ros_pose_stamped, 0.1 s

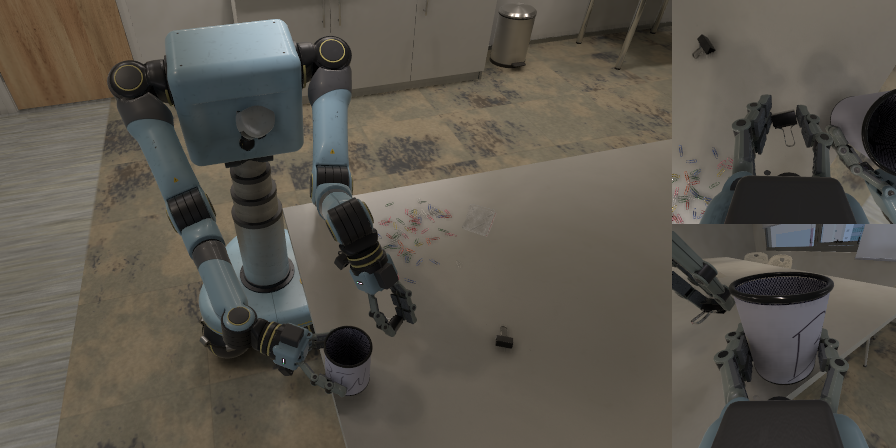R 779 100 798, 57 82 -10, 82 -57 1, 78. L 727 205 830, 40 30 -87, 46 -88 -10, 33. Camera 1261 -36 1614, -72 17 -67, 25 97 -2
right_pose: {position: {x: 0.7785, y: 0.1002, z: 0.7976}, orientation: {x: -0.655, y: -0.346, z: -0.597, w: 0.308}}
right_gripper: {position: 0.0778}
left_pose: {position: {x: 0.7274, y: 0.2049, z: 0.8302}, orientation: {x: -0.941, y: -0.219, z: -0.235, w: 0.107}}
left_gripper: {position: 0.0329}

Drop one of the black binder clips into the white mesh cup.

right_pose: {position: {x: 0.7786, y: 0.1001, z: 0.7978}, orientation: {x: -0.654, y: -0.346, z: -0.598, w: 0.308}}
right_gripper: {position: 0.0693}
left_pose: {position: {x: 0.7323, y: 0.1968, z: 0.8425}, orientation: {x: -0.957, y: -0.136, z: -0.244, w: 0.086}}
left_gripper: {position: 0.0258}
